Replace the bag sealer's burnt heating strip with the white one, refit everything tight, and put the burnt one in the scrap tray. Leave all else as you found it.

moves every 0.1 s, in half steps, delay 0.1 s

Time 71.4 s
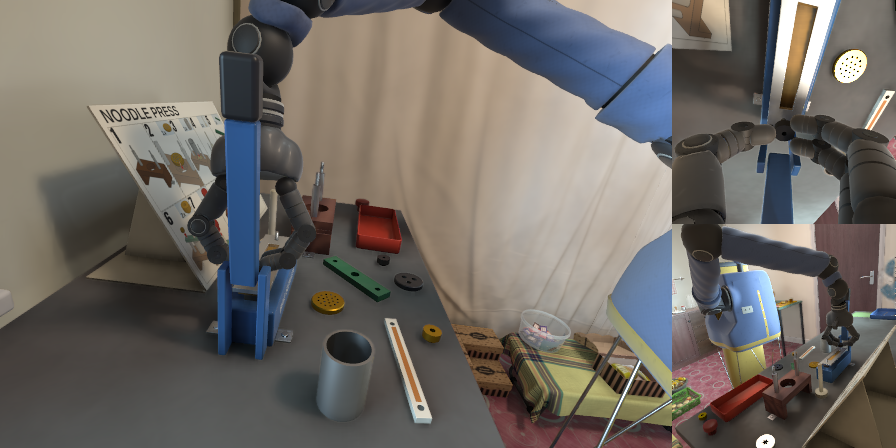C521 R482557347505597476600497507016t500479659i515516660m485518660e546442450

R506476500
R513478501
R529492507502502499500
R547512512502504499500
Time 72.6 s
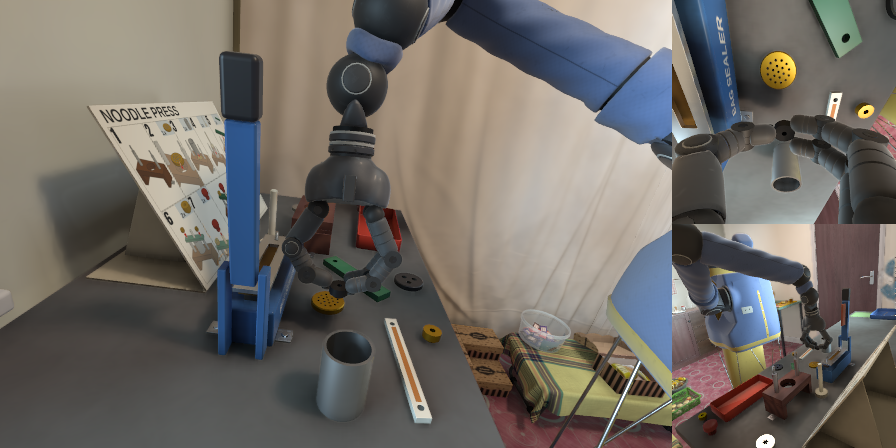C521 R513565349503597477600497497016t500479659i515516660m485518660e552445461

R511552489e479540498
R505548496e484538500
R502538499501500502500
R501526498t500503499i500499500m500497499
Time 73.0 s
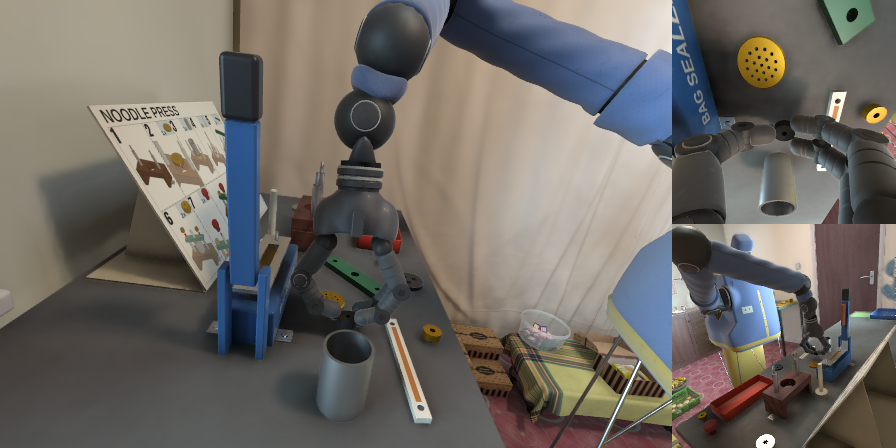C521 R515575347503597477600496497016t500479659i515516660m485518660e549450461

R501510498t500501500m500499500
Rt500499500i500501500m500501500
Rt500497500i500502500m500502500
Rt500496500i500504500m500504500
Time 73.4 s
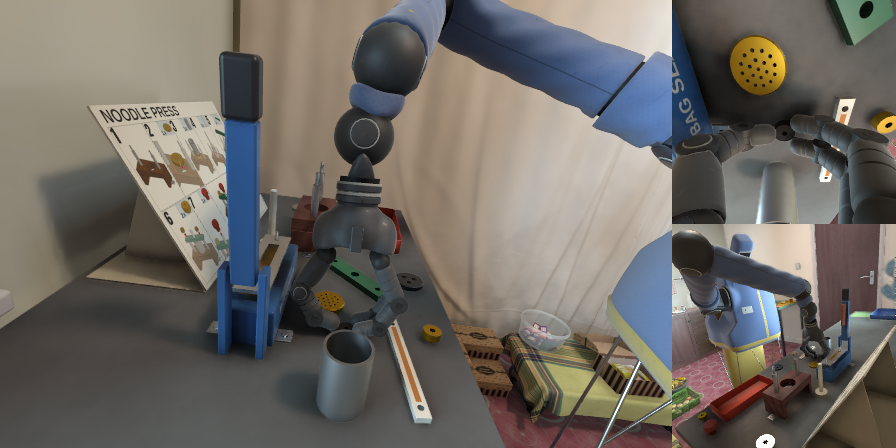C521 R515579347502597477600497497017t500479659i515517660m485519661e548453461

Rt500495500i500508500m500506500
hold
hold
hold
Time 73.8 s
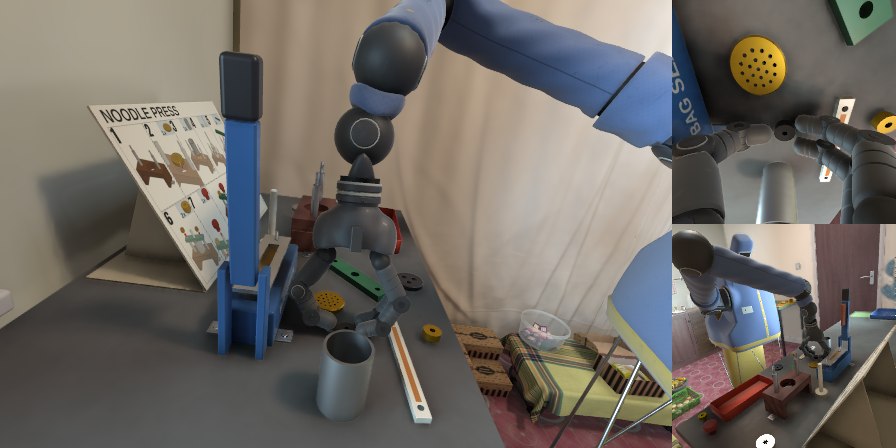C521 R515579347502597477600497497028t500474659i515524660m485524661e548453461

hold
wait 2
R501482498
R499460498
R499436498
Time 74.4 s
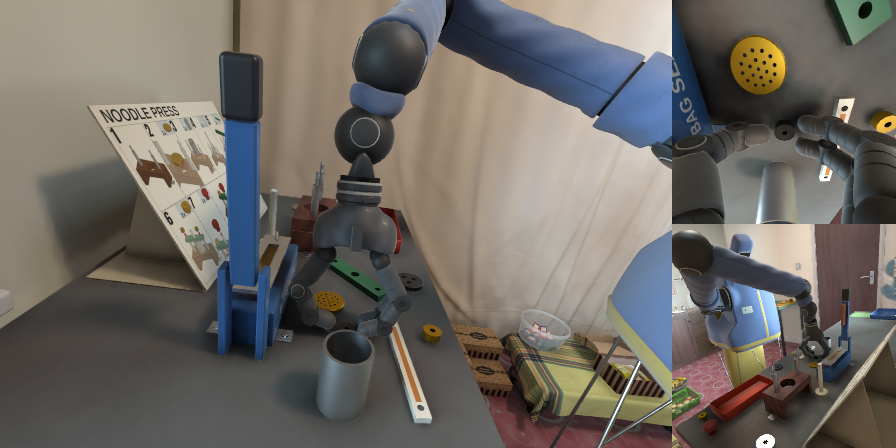C521 R515576347502597477600497497029t500473659i515525660m485525661e549450461

R496422501t500497500i500503500m500503500e526452503
R482426509504500499500t500491501i500509500m500509500
R464440518508500500500
R438466530512500499500t500494500
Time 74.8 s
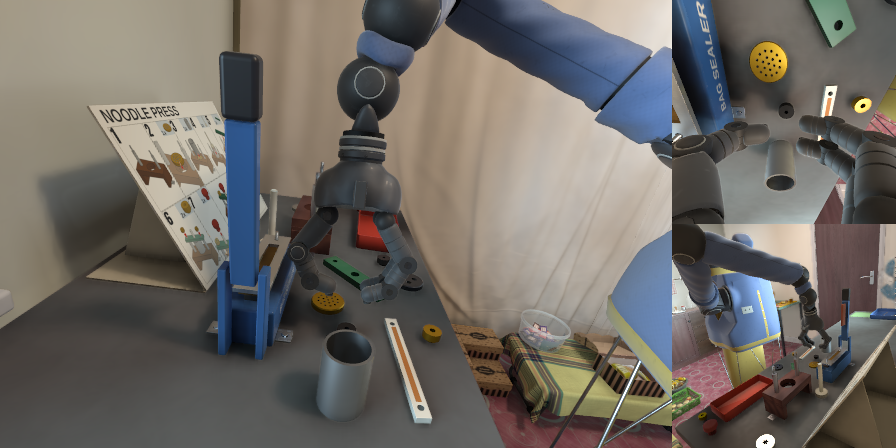C521 R512562349502598479600497497039t500468659i515530660m485530661e554440460

R422484540518500499500
R413494545521500500500e481474445
R414496542519500501500e480476441
R425498537517500502500
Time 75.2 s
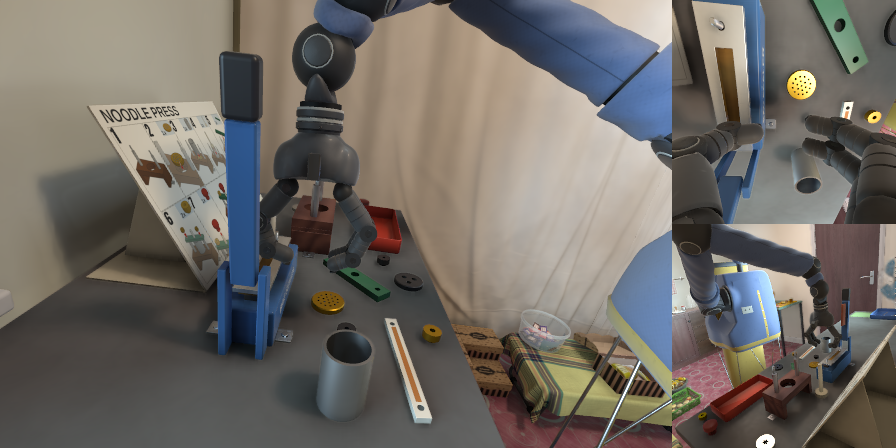C521 R498559357503599489600497496047t500464659i515534660m485534661e552436453

R441500533515500502500
R462508521511500503500
R480518510507500502500
R492522502
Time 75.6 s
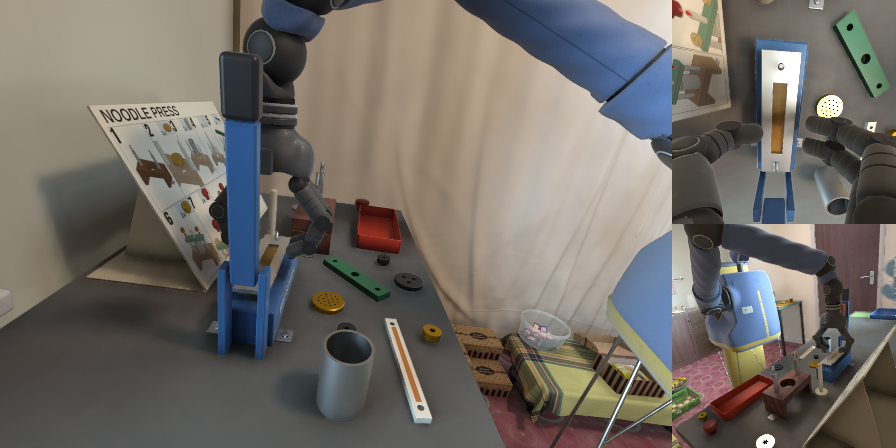C521 R484559364503600498600497496047t500464659i515534660m485534661e548434444

R498520501
R501512498
hold
hold
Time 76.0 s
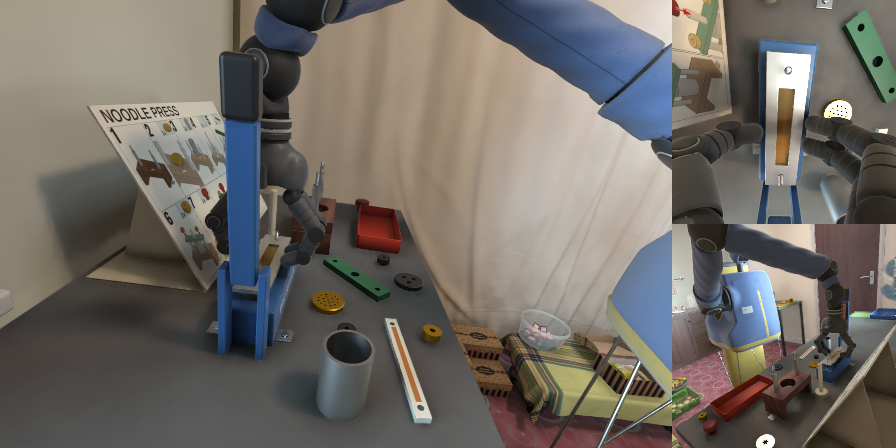C521 R483564365502600500600498496047t500464659i515534660m485534661e546436443

Rt500504500i500496500m500497500
Ri500495500
Rt500504500i500495500m500494500
Rt500506500i500495500m500494500
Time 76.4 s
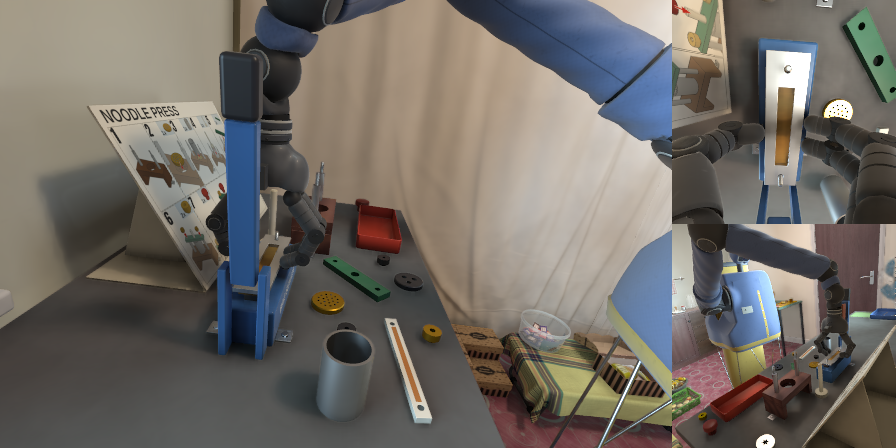C521 R483564365502600500600498496041t500467659i515530660m485531661e546436443

Ri500495500m500494500
Rt500502499i500499499m500498499
Rt500503498i500498499m500498498
Ri500498498
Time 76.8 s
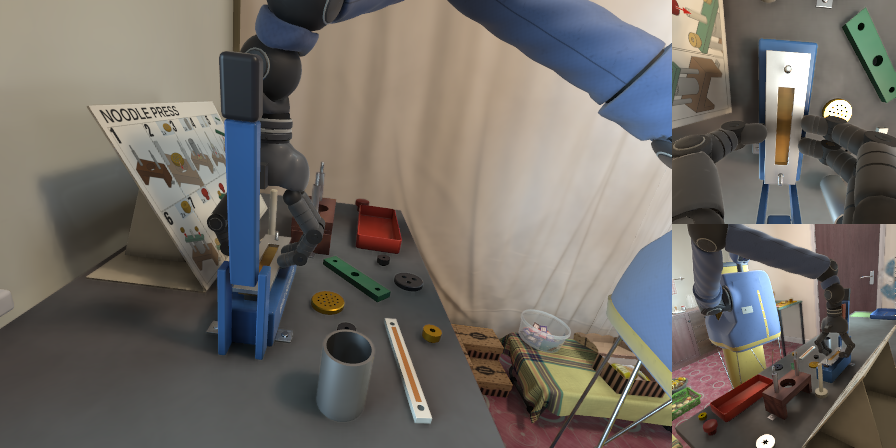C521 R483564365502600500600498496038t500468659i515529660m485529660e547436443

Rt500504498i500497499m500497499
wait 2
R501496498
R501492498
R499488498t500505498i500495499m500495499
R499482498
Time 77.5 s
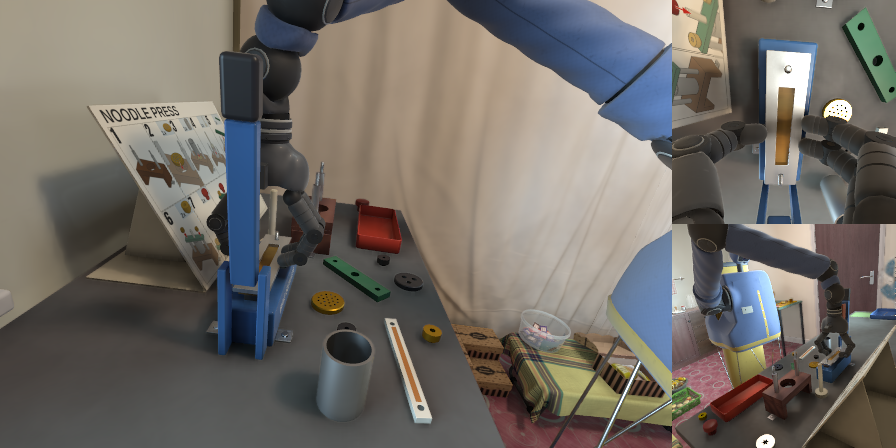C521 R483563365502600500600498496038t500469659i515529660m485529660e547436443

R501478498t500507498i500494498m500495498
R501474498
R502474499t500508497i500493497m500494497
R500472500e507484496
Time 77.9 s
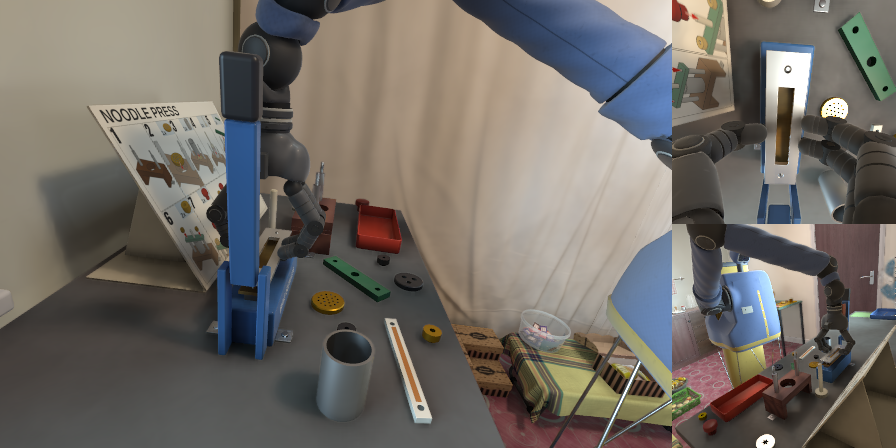C521 R483559365502600500600498496037t500469659i515529661m485529661e548433443

R499466498
R493458498
R478454502
R457454503
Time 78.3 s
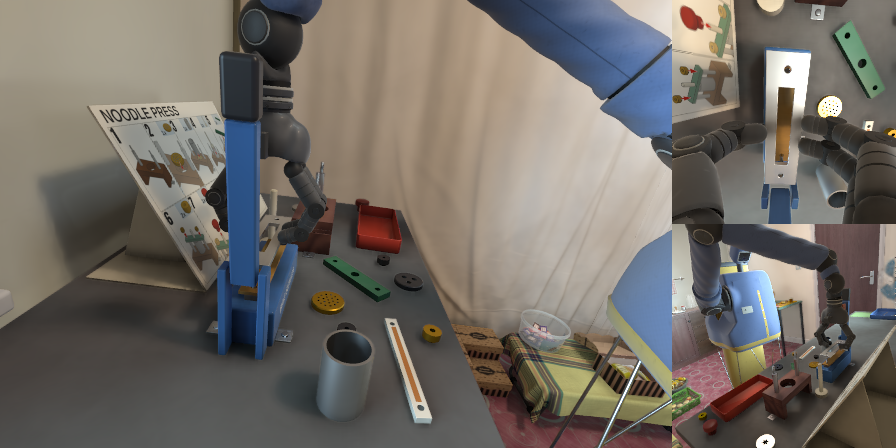C521 R483553365502600500600498496037t500469659i515529661m485529661e550430443

R436468501
R421484493
R421496470e462514430
R430498441e459514412
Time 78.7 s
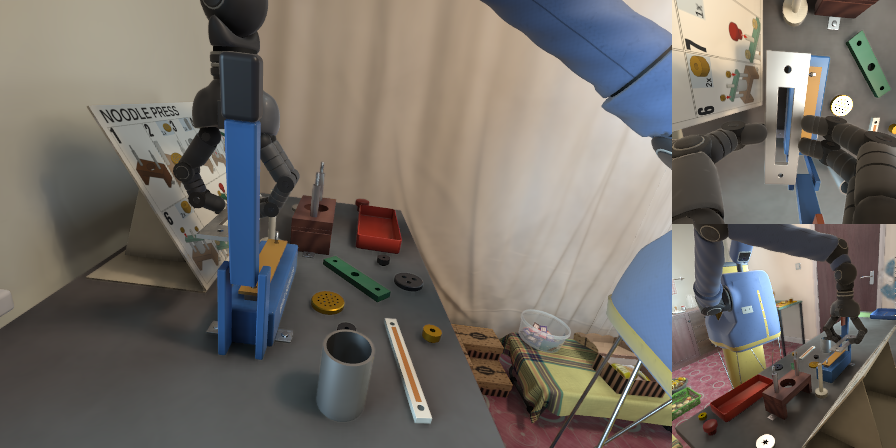C521 R468546365503600499600497496037t500469659i515529661m485529660e545429431

R442498416
R451498406t500509496m500493498
R456498402
R460504407
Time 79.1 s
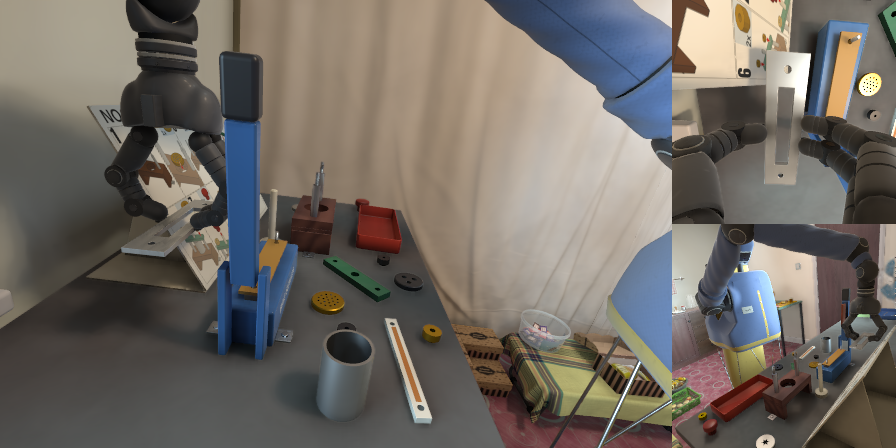C521 R455546348503600500600497496037t500469659i515529661m485529661e538433411

R469520424
R476540444
R487566468
R496588485e473556491
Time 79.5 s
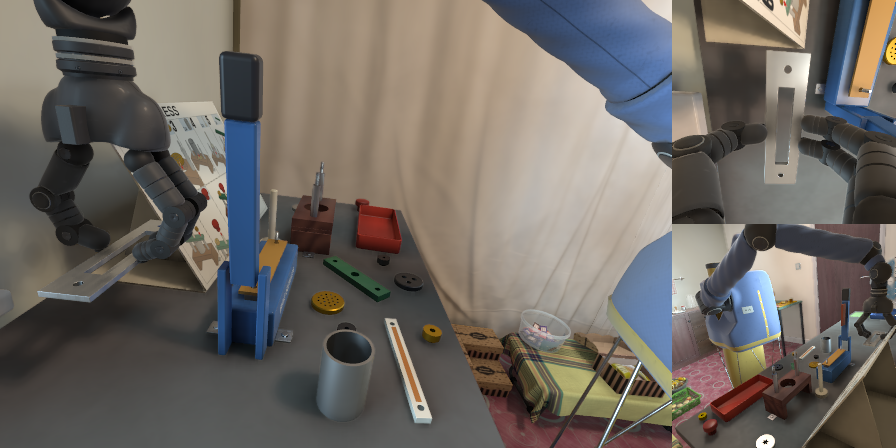C521 R449551334503600500600497496037t500469659i515529661m485529661e533438400

R501594496e476556503
R503588497
R504572499
R502554499
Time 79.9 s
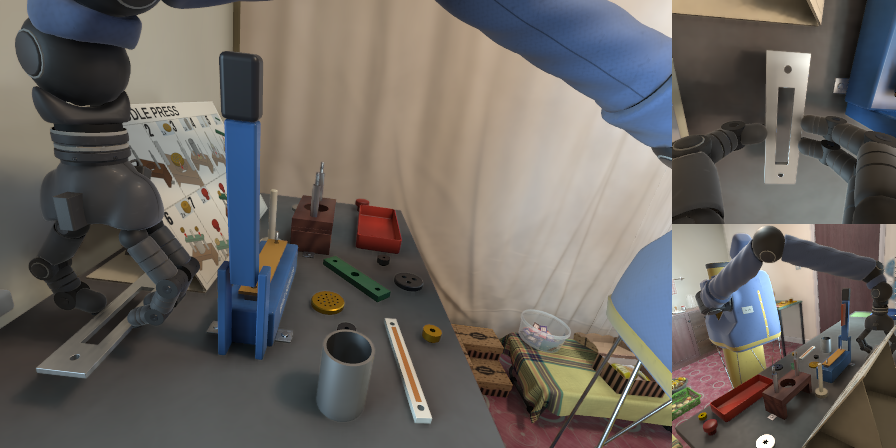C521 R448573332503600500600497496037t500469659i515529661m485529661e527452399

R502536499
R502524499t500507497i500494498m500495498
R502510499t500502499i500498499m500498499
Rt500499500i500501500m500501500
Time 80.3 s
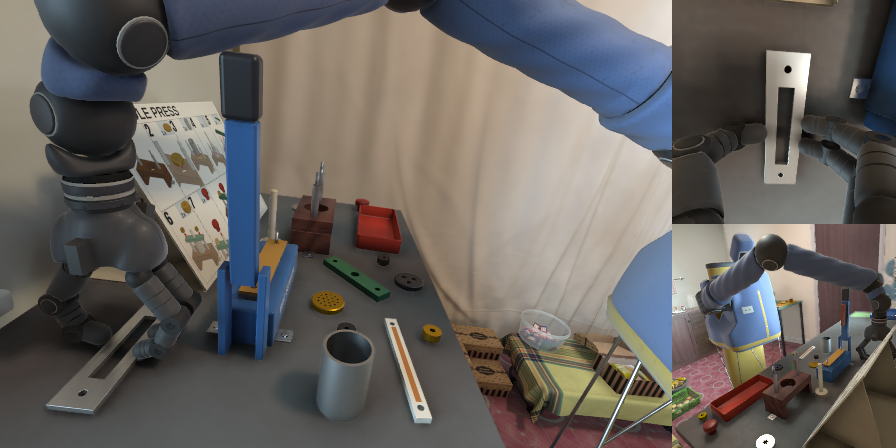C521 R448580332503600500600497496037t500469659i515529661m485529661e526455400

Rt500497500i500502500m500502500
Rt500496500i500504500m500504500
Rt500495500i500506500m500506500
Rt500497500i500504500m500504500
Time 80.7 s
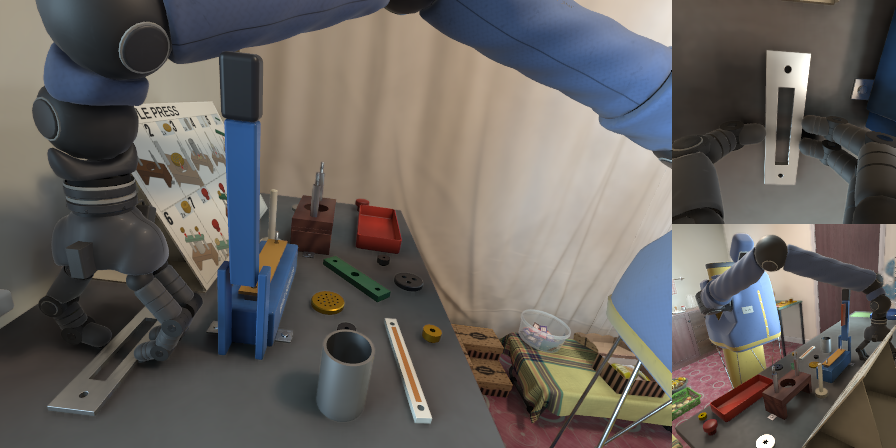C521 R448580332502600500600498496043t500466659i515531661m485531661e526455400

Rt500499500
hold
Ri500500499m500500499
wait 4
R500498500
hold
hold
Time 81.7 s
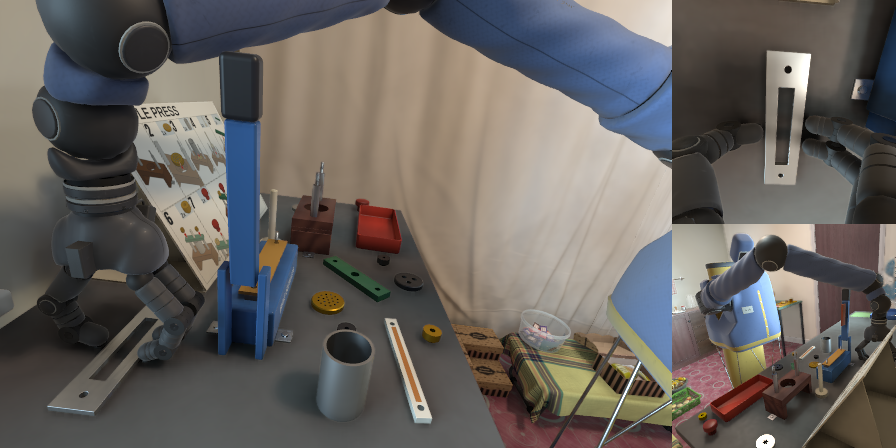C521 R448580332502600500600498496048t500464659i515534660m485534660e526455400

hold
R501480498
R501460498
R502432499
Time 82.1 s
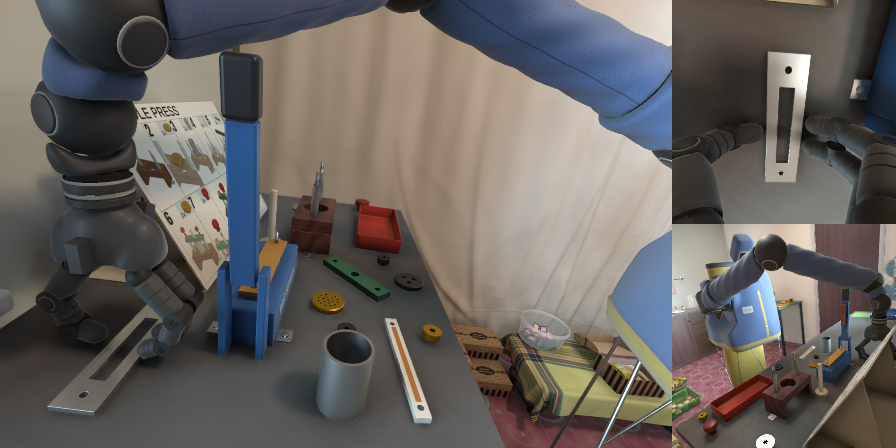C521 R448578332502600500600498496048t500464659i515534660m485534660e526455400

R502416501
R500406506
R499412513t500504499i500496500m500496500e521450494
R499432534i500495500m500495500
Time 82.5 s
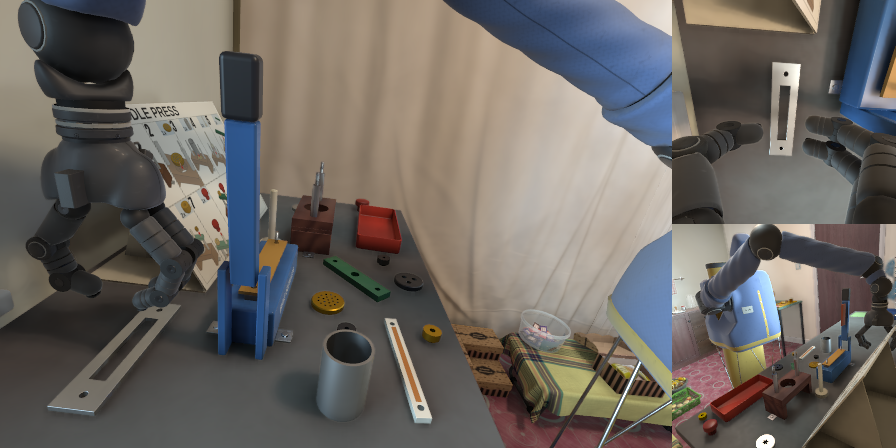C521 R448559334502600500600498496046t500465659i515534660m485533660e531442400

R498456554
R508480573i500501500m500500501
R522492579t500504500i500499500m500499500
R551496571t500503500i500498500m500498500
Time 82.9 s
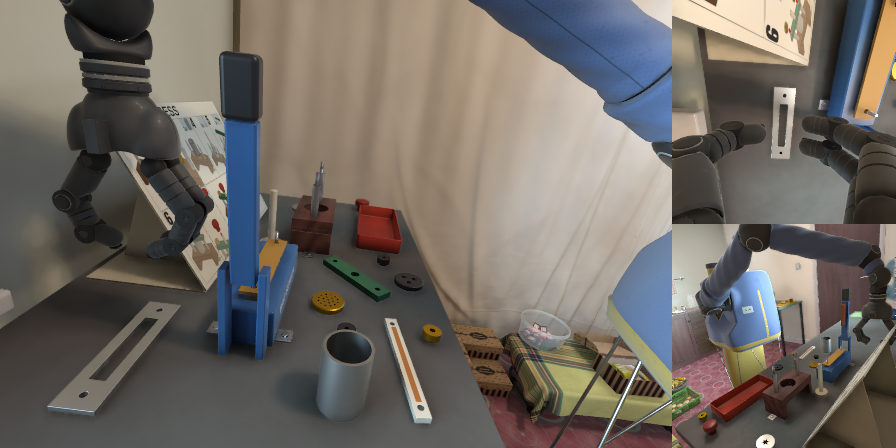C521 R449553348502600500600498496040t500468658i515531660m485530660e535437411

R577496560t500502499m500497499
R594496547t500504498i500495499m500495498
R597498537t500501500i500499500m500499500e536482577
R596500532t500499501m500501501
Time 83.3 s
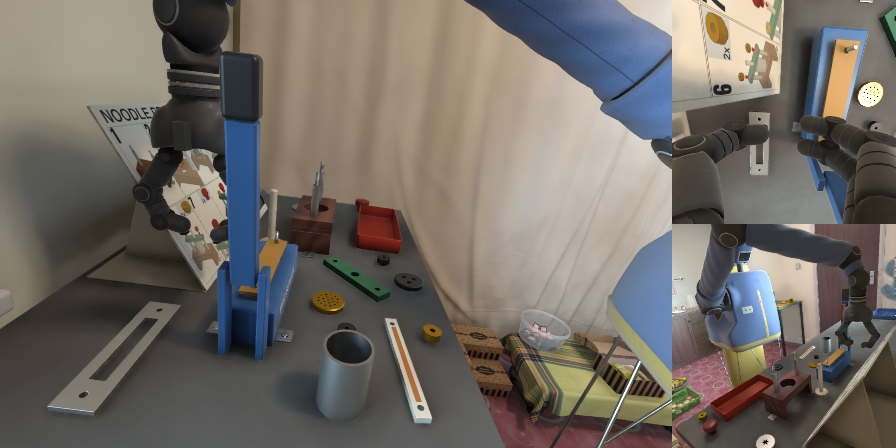C521 R465553358501600500600499496032t500472657i515527659m485526659e541434427

R588504527i500502501m500502501
R568516523t500499501
R547530514501500496500
R524542506
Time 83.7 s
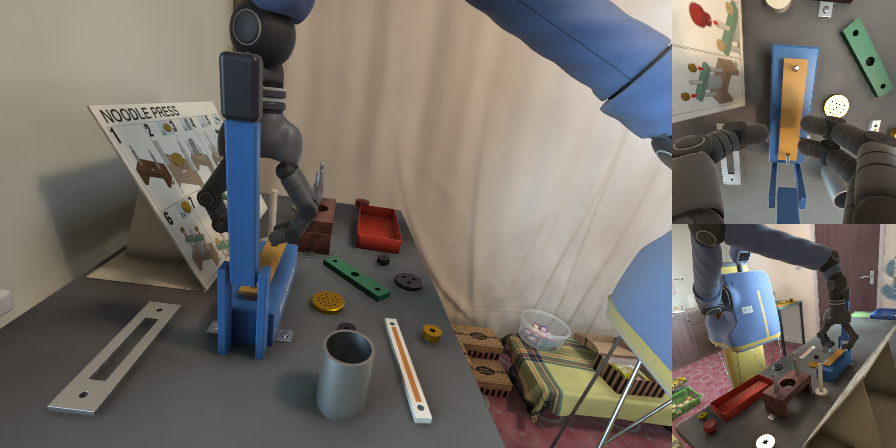C521 R482556365502600500600498496035t500470659i515528660m485528660e548432443

R508546500
R501536498
R501522498e491514498
R501510498e495506497
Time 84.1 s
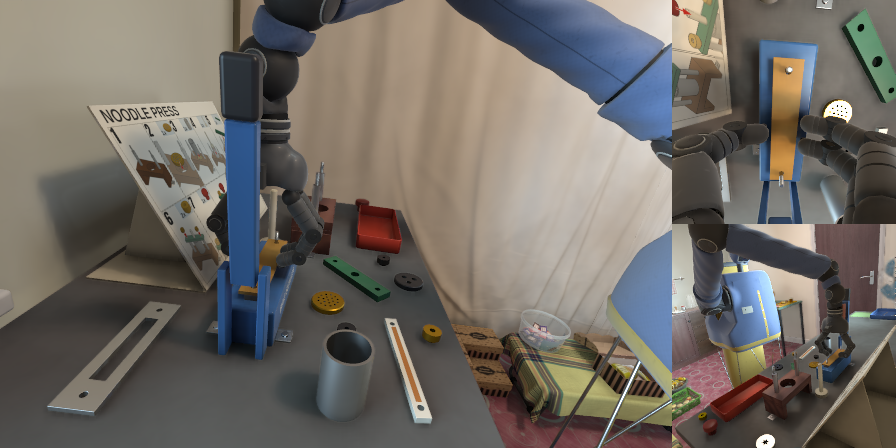C521 R483565365503600500600497496035t500471659i515528660m485528660e546437443

R501502498
hold
Rt500505500i500496500m500496500
Rt500506500i500495500m500495500
Ri500495500m500495500
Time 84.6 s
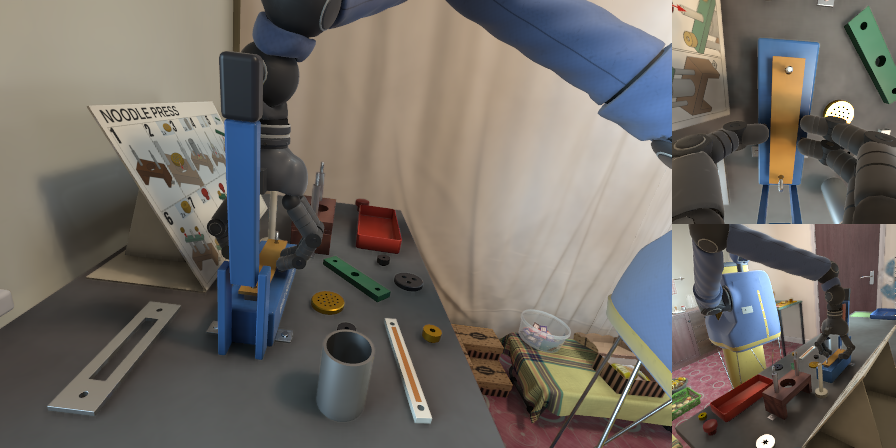C521 R483565365503600500600497496034t500471659i515528660m485527660e546437443

Rt500503500i500495500m500495500
Rt500498499i500499499m500499499
Rt500501498i500498499m500498499
Rt500502498
Rt500504498i500497499m500497499
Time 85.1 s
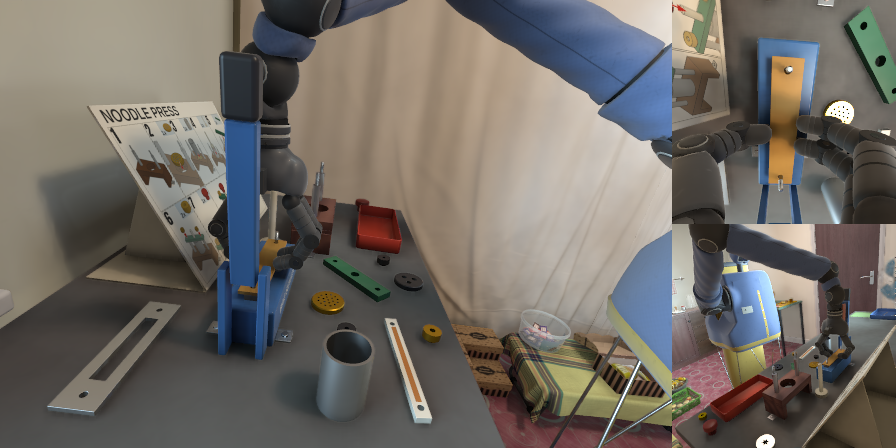C521 R483565365503600500600497496026t500474658i515523660m485523660e546437443

Ri500496499
Rt500505498m500496499
Rt500506498i500495498
Rm500495498
R501496498t500507497i500494498
R501492498
R501486498t500508496i500493497m500494497
R501482498
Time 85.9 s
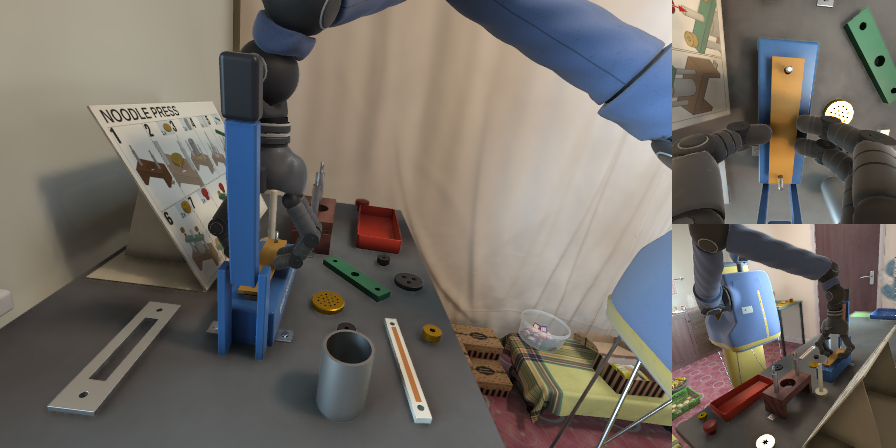C521 R483564365503600500600497496026t500474659i515523660m485523660e546436443

R501480498
R499476498
R499472498
R501472498
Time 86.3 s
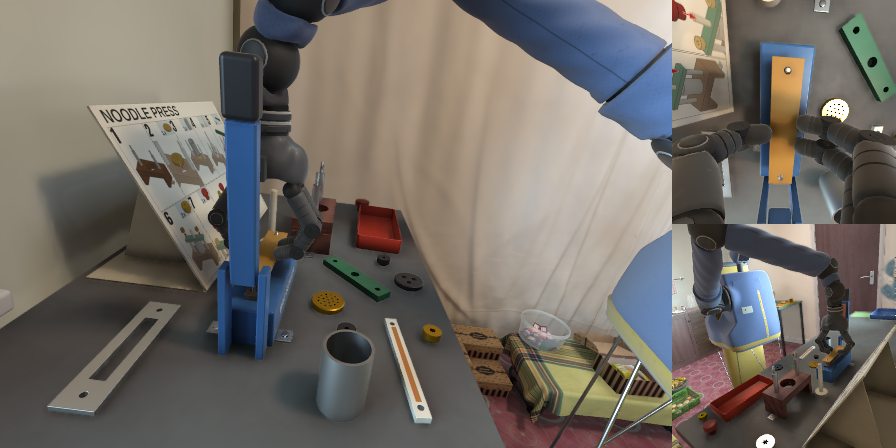C521 R483560365503600500600497496026t500474659i515523660m485523660e547435443

R502476499
R500480500
R494472500
R484464500
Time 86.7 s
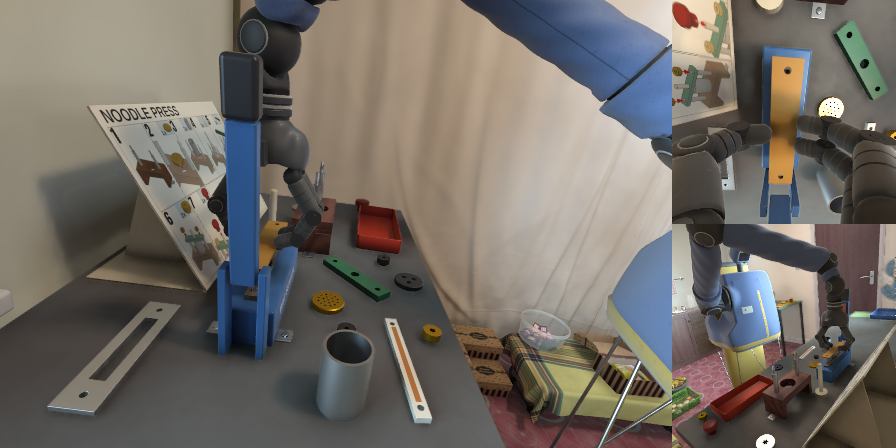C521 R483555365503600500600497496026t500474659i515523660m485523660e549432443

R459466503
R435476504e484498463
R418488489e472506443
R416494467e461514428
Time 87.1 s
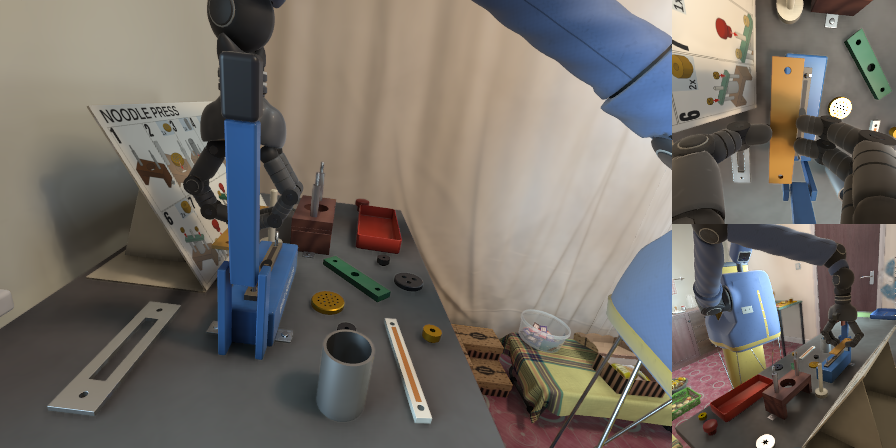C521 R470550365504600500600496496026t500474659i515523660m485523660e546430435

R427498437e457520412
R437496414e456522402
R449498398e459524397
R455500396e465524397
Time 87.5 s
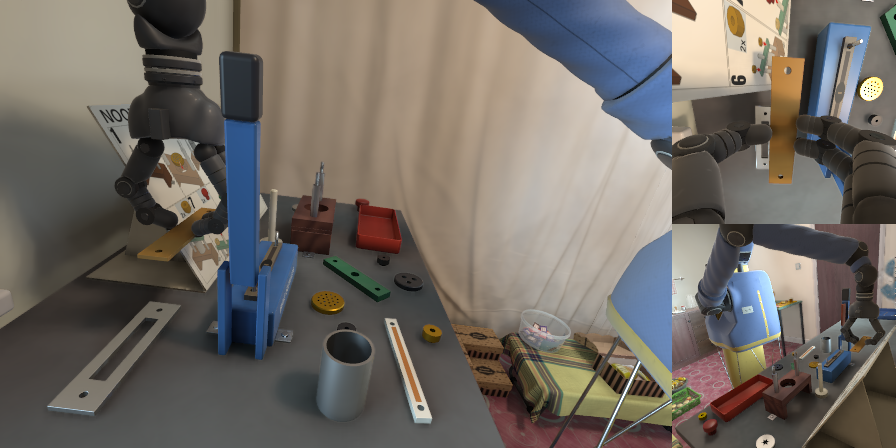C521 R456550349504600500600496496026t500474659i515523660m485523660e538434415

R462510409
R469524426
R480552451
R491576474
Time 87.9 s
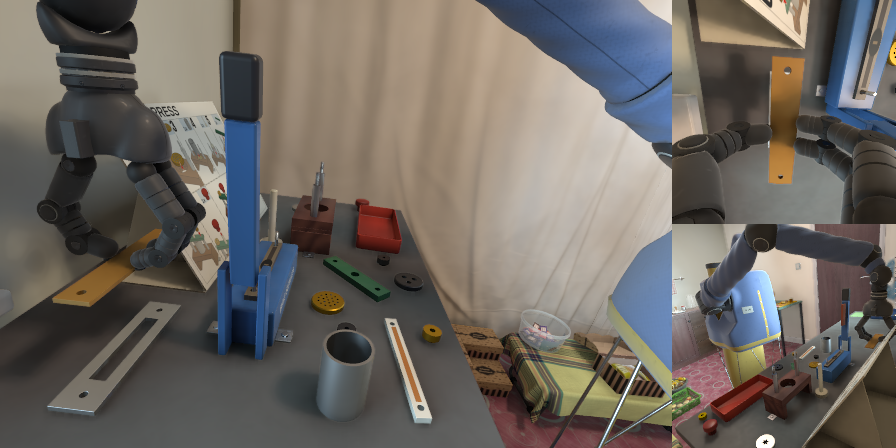C521 R449556334504600500600496496026t500474659i515523660m485523660e532441399

R497582490
R501574496
R503556497
R504536499
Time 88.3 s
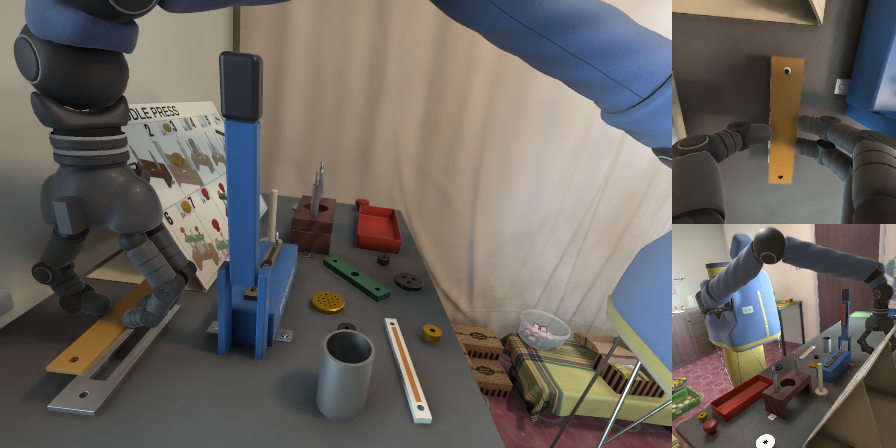C521 R448572332504600500600496496026t500474659i515523660m485523660e528451399

R502516499
hold
hold
R502496499
R502498499
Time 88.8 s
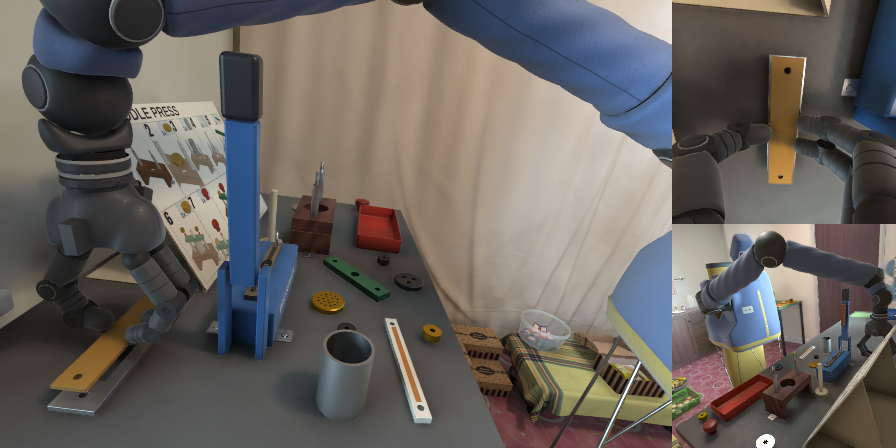C521 R448574332503600500600497496026t500474659i515523660m485523660e527452399

R502508499
R502518499502500501500
R502522499
R501518498t500506498i500494498m500495499
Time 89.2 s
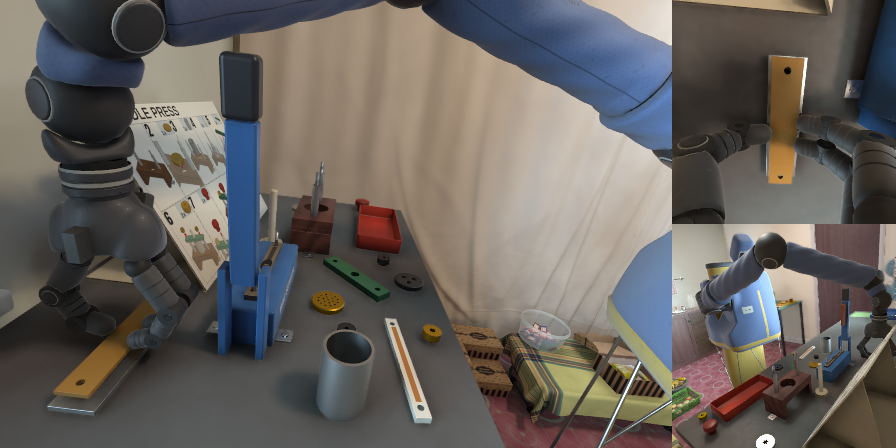C521 R448578333503600501600497496026t500474659i515523660m485523660e526454399

R501510498500500500500t500502499i500498499m500498499
Rt500499500i500501500m500501500
Rt500498500i500503500m500503500
R502498499t500496500i500504500m500504500
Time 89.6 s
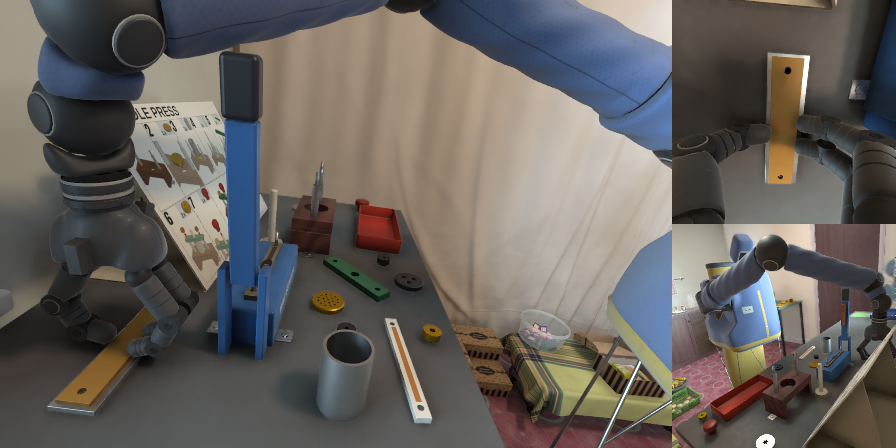C521 R448579333503600501600497496027t500474659i515523660m485523660e526455399

Ri500504500
Rt500498500
hold
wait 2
R501480498t500501500e502492491
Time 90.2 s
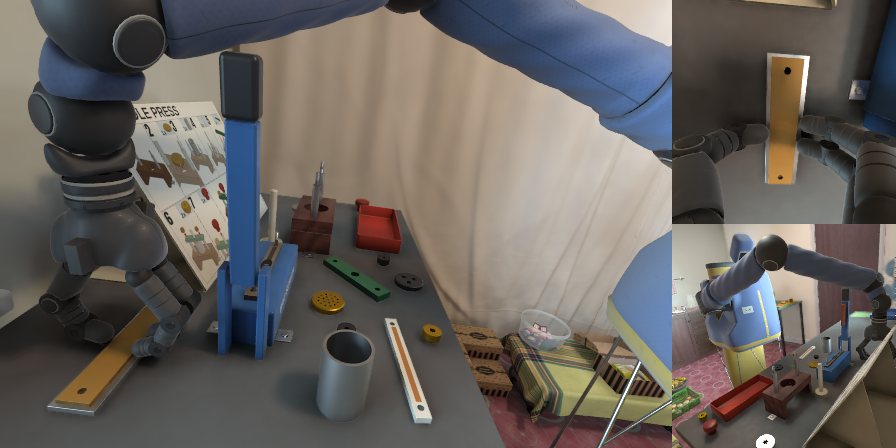C521 R448579333503600501600497496034t500471659i515528660m485527660e526455399

R501458498e508476492
R501432498
R502414499
R504406505
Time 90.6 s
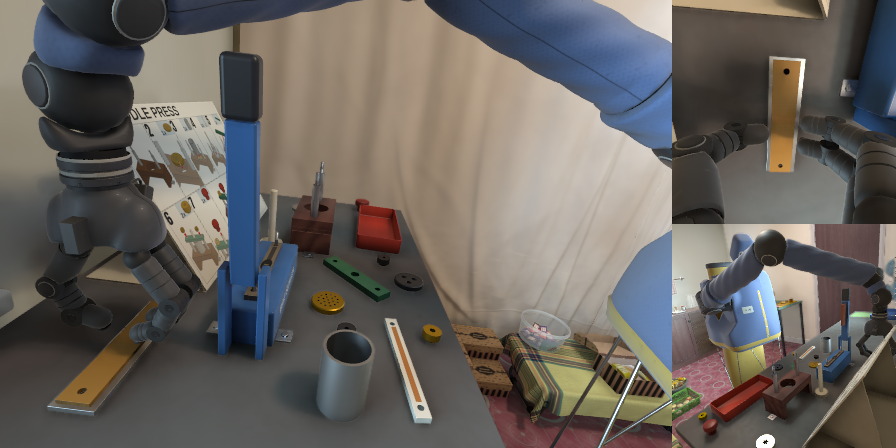C521 R448572333503600501600497496034t500471659i515528660m485527660e528450398

R508412514t500504500i500495500m500496500
R518434534t500501499i500498499m500499499
R528456555499500498500t500503499i500497499m500497499
R538478577t500499500m500499500
